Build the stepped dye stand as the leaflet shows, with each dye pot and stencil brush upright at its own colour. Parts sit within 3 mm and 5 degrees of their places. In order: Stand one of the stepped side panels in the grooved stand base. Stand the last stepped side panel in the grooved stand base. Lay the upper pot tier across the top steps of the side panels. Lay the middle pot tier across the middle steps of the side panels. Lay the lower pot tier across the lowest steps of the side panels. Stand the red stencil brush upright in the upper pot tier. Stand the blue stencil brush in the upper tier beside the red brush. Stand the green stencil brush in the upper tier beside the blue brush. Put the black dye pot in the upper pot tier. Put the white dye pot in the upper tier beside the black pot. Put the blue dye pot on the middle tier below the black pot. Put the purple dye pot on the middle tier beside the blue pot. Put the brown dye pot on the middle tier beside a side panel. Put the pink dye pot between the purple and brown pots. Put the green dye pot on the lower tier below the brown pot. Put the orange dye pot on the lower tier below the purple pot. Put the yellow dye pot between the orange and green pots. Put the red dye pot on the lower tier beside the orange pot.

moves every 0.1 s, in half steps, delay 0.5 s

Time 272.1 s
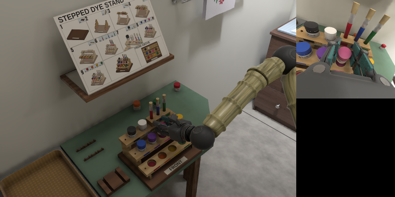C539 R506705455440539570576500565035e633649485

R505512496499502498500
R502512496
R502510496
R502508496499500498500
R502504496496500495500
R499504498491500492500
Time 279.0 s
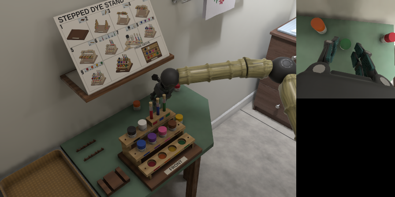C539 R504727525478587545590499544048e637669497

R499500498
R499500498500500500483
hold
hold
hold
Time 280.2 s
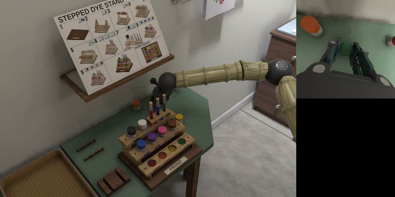C539 R502734528478587545590500544035e635672498

R545450438503494500500e553490499
R557452418503492500500e563490498
R564452407503492500500e567490497
R567456405503490500500e566494496
R564458405502490499500e559494494
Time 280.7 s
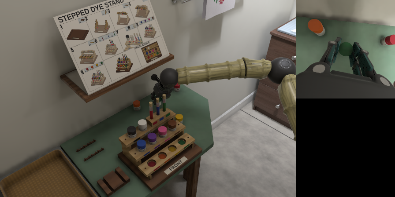C539 R506725524477586546589499545035e639669497

R562460404502492499500e551494493
R552464402502492499500e539490491
R540470403503492500500e527486492
R526478402501492502500
R514486396501492502500
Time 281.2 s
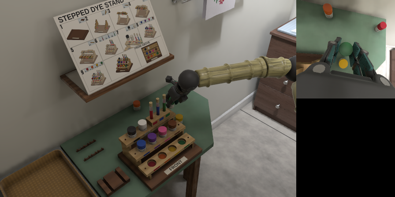C539 R523712500472584546585499553035e657667496

R505494391501492502500
R498504392501492502500e467466485
R489516409501492502500e461474490
R480528434501492502500
R479536458501494502500
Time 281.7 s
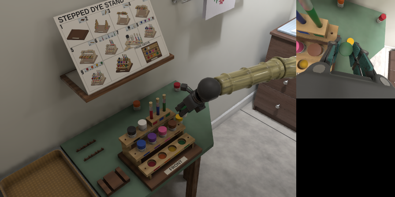C539 R533705477468583546581499559035e664664494

R481538474501496502500
R490530488500498503500
R496520495
R499510498
R499506498
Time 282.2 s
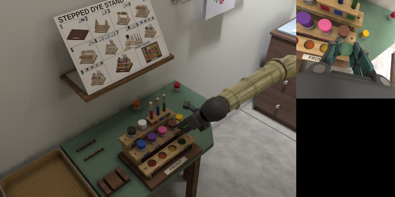C539 R530710453463581546577499564035e654655490

hold
hold
hold
R500506497
R502512496
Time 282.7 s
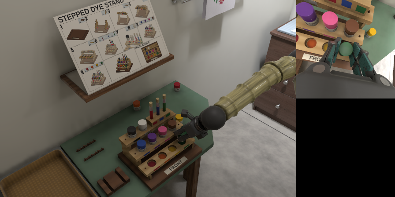C539 R528715451461580546576500565035e651656490

R502512496
R502510496e497508505
R503506495497500497500
R503504497496500495500
R500504500492500493500
R497508503490500490500
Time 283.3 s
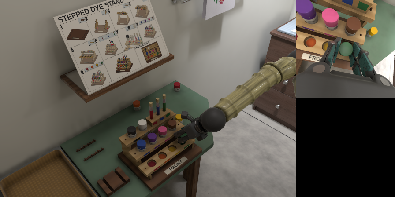C539 R529717451461580546576500565035e651656490

R495508504490500490500
R497506503492500493500
R498506501
hold
hold
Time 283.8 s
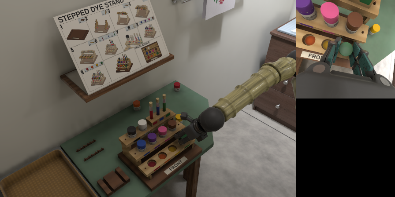C539 R529719451466585541576499565035e650657491

hold
hold
hold
R498502501
hold
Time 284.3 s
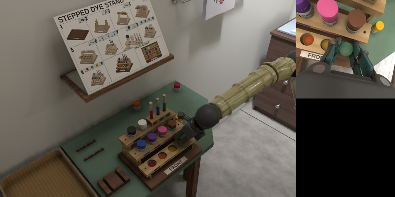C539 R528721451468587538576499565035e649658491

hold
R500502500500500500510
R500502500500500500507
R500500500
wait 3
R500498497
R505484493
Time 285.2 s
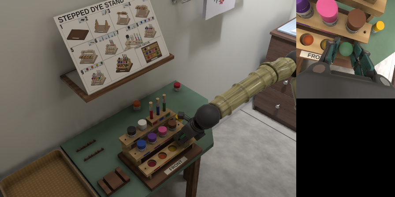C539 R528721451468587538576500565042e649658492

R510468487
R515456483e512490493
R515454490
R508456519501498502500
R499460547503494503500
R493464577504492505500
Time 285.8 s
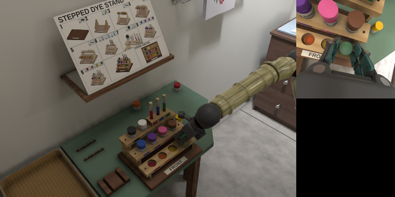C539 R530717450468587538576500565042e651656491

R486464601505492506500e542542520
R481468607506492508500e535546521
R477476606506492508503
R468484595506492508500
R459494587506492508504
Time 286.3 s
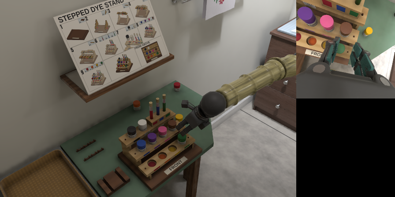C539 R531706459465586538574500568042e659659491

R447506581508492507500e483518511
R438516576508492507500e470514511
R427526572506492508500e461510509
R420536567506492508500e452510508
R413546565508492507500e442512508
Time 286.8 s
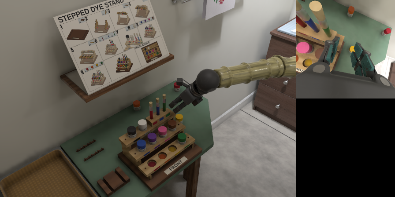C539 R523700486456581538568502573046e664667495

R407552567508492507500e437514507
R408552564509490508500e434516507
R414550562509490508500e438518506
R428542550506492508500e444516504
R445532537505494506500e458514503
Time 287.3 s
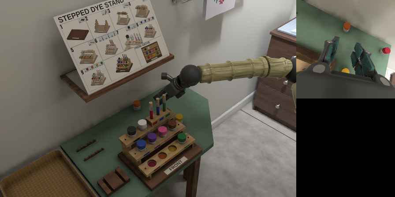C539 R503708506449577539562501578046e652671498

R465518520
R479512509
R491506502
R496502501
hold
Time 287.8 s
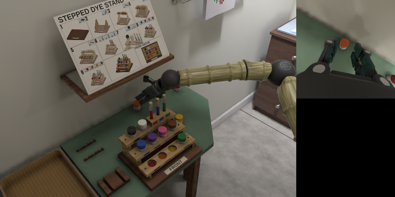C539 R483720522443572539556500583046e637674499

hold
hold
hold
R490514503
R480530511
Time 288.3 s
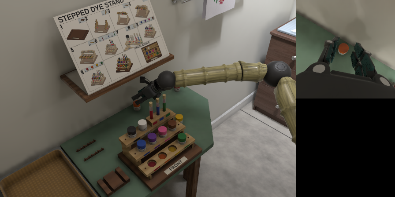C539 R480722523442571539556500583046e634675499

R474542516
R474542516501500502500e477520503
R482530509
R489516506
hold
hold
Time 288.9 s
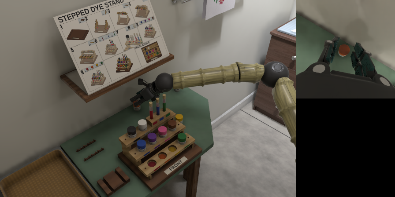C539 R476728526442571539556500583046e630676499

R502498499500498500485
hold
R499498498500500500500
hold
hold
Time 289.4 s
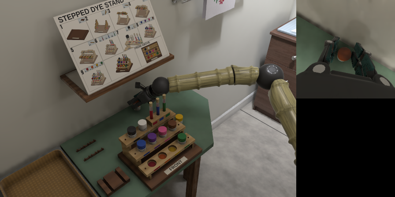C539 R474733527441571540556500583046e627679499

R502500499500500500495
hold
hold
hold
R502482499
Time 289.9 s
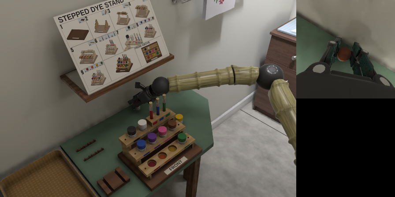C539 R474733527441571539555500583036e627679499

R505464496
R520446484503502500500e522484498
R539440469e540482499
R565438453503506500500e560478498
R582440439504508499500e573478498
R591440432504508499500e577480497
R593442430503508497500e575482494
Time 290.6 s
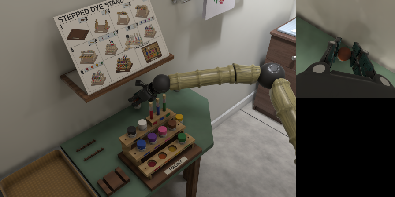C539 R476726526441570540556499583036e630676499

R593444430503510497500e571486492
R592446429503510497500e565488491
R582452429503508497500e555488492
R570460431503506497500e544488491
R557470431502508499500e531486491
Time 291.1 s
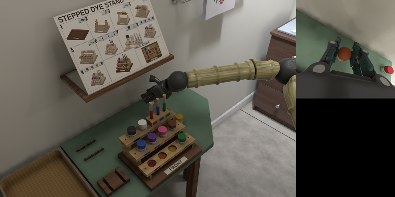C539 R497710510444568546561496579036e650671498

R548476428500508500500e520482489
R534480421500506500500e506476488
R524486414500506500500e490470488
R506492408498506501500e469460484
R491500399500506503500e451446478
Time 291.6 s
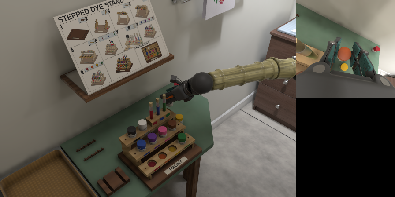C539 R518697491447567553566494575036e664668496

R476510394500506503500e433440471
R469518394500506503500e421440469
R464528404500506503500e414448469
R459534415500504503500e411456469
R450544419499504506500e401464467
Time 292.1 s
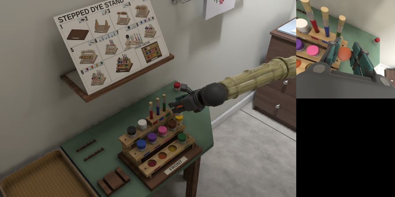C539 R523694468449566556571495571036e659659492

R445552426501504507500e396472466
R455552447502504506500e412486473
R469544468
R484532487
R493520495
